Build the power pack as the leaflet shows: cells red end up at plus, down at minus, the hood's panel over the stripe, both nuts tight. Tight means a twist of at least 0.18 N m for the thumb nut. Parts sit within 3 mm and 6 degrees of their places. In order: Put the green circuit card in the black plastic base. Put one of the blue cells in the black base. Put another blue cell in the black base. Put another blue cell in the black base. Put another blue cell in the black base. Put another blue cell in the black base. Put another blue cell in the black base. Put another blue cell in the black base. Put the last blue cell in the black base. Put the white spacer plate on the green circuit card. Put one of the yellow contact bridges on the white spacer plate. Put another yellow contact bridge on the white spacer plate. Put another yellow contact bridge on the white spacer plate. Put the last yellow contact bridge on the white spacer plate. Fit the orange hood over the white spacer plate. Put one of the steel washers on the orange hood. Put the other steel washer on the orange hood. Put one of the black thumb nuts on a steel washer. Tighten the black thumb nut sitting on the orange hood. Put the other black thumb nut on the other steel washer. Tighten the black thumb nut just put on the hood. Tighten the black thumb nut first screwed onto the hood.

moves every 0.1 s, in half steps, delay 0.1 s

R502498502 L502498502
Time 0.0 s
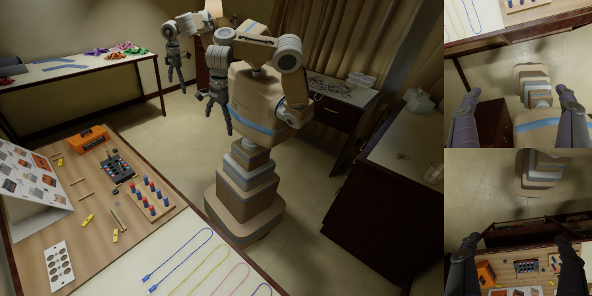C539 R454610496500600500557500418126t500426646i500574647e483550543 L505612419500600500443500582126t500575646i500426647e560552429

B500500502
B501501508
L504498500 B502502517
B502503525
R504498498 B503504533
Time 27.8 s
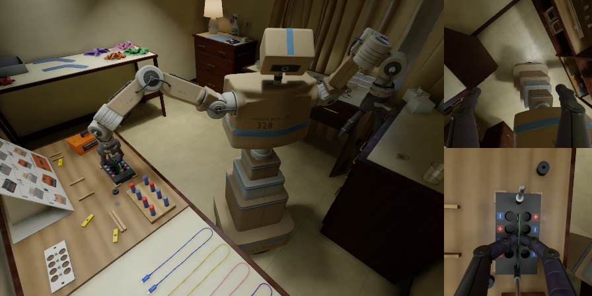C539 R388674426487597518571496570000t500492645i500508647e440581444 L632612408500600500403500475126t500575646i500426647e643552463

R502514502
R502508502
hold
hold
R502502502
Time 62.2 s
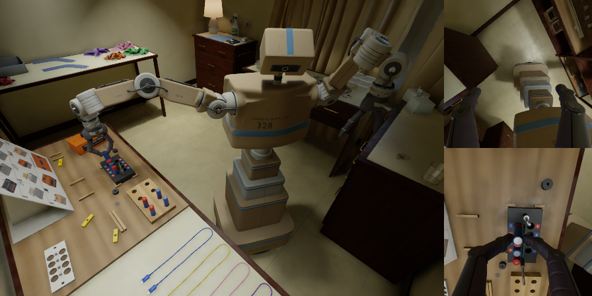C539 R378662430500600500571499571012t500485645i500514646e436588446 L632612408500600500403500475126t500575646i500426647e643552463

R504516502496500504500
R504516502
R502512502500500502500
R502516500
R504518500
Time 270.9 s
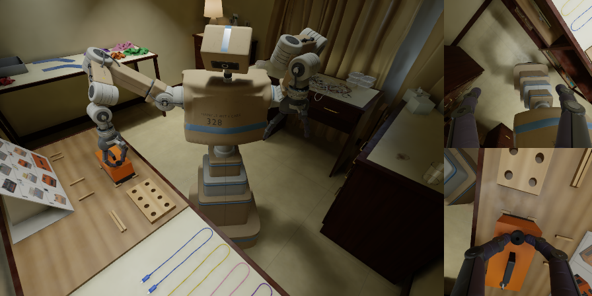C539 R399660414500600500446500416026t500478646i500521646e385575465 L565612402500600500400500491126t500575646i500426647e584552454

Rt500496500
hold
R502494504500474500500t500499500
R502490504500426500500t500501500
R502488502500392500500t500501500
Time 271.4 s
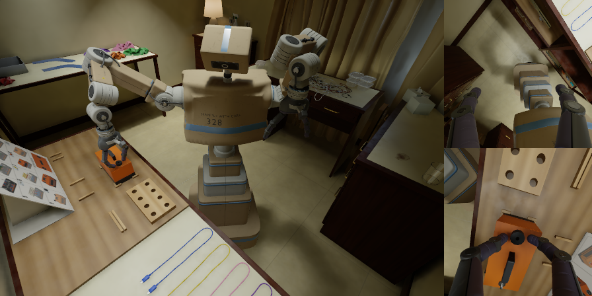C539 R399660414500600500468500405033t500474646i500524646e386574466 L565612402500600500400500491126t500575646i500426647e584552454

R502490502500382500500
R502494502500380502500
R502494502500382502500e514484497
R504496502500380500500
R504496502500382500500
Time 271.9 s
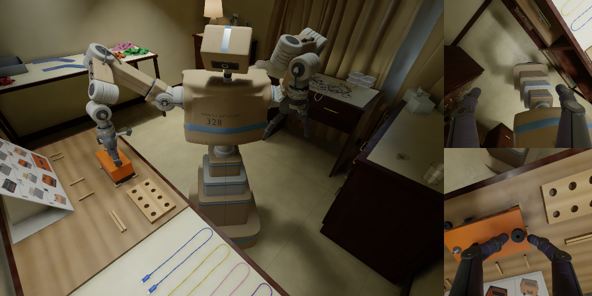C539 R399658414500600500561500421032t500475646i500524646e389570466 L565612402500600500400500491126t500575646i500426647e584552454

R502496502500380500500
R502496502500380500500
R502496502500382500500
R502496502500380502500
R502498502498380502500e514484497
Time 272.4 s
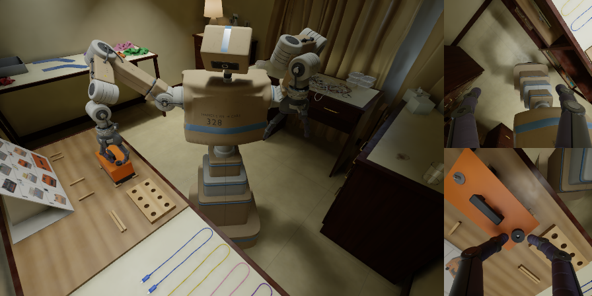C539 R400658414500600500598500519032t500475646i500524646e391568466 L565612402500600500400500491126t500575646i500426647e584552454

R502498502498382500500e502496498
R502498504500382500500e494508496
R502500502500380502500
R502502502500380502500
R502504502500382500500
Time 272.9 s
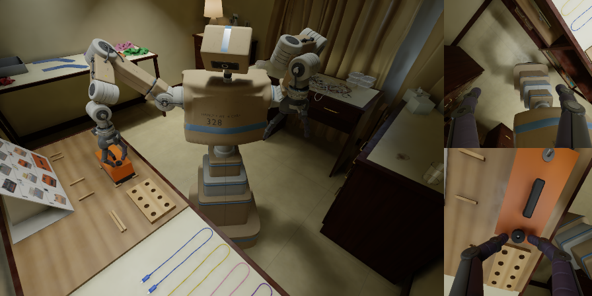C539 R400659414500600500527500596032t500475646i500524646e391567466 L565612402500600500400500491126t500575646i500426647e584552454

R502504502500406500500
R502500502500452500500
hold
hold
Rt500505500i500496500
